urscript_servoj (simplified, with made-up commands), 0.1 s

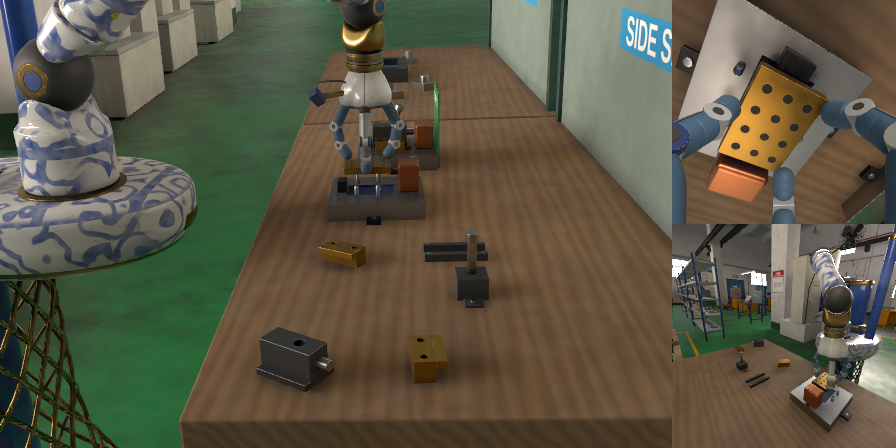R joints 8 43 47 99 -34 52 -41, 491 216 90, -1 6 -100, -5 100 6, 65, tips 0 -44 151, 34 19 146, -34 19 146. Torso joints 535. Base. Camera 609 -1087 449, -13 93 -35, 99 12 -5
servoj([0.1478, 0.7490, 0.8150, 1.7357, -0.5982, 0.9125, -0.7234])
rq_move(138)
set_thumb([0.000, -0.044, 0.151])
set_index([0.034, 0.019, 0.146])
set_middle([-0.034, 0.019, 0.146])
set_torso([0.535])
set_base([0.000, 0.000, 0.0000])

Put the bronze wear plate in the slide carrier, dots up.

servoj([0.1320, 0.7703, 0.7984, 1.7245, -0.6116, 0.9005, -0.7170])
rq_move(165)
set_thumb([0.000, -0.022, 0.147])
set_index([0.031, 0.006, 0.144])
set_middle([-0.032, 0.006, 0.144])
set_base([0.000, 0.000, -0.0001])
